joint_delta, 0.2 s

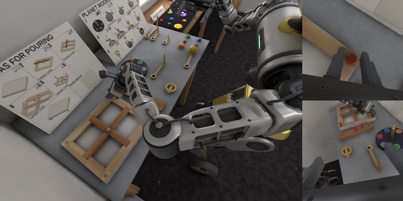R joints 20 46 14 127 -74 88 -25, 363 -191 263, 26 85 -46, 95 -30 -1, 110. L joints 78 34 -93 85 -139 66 77, 622 192 56, 63 14 -76, 22 -98 0, 29. Torso joints 370. Base. Camera 279 489 604, 22 -50 -84, -93 -36 -2

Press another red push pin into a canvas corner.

R500500501500500500500500 L512514507553502543522500 B500500500
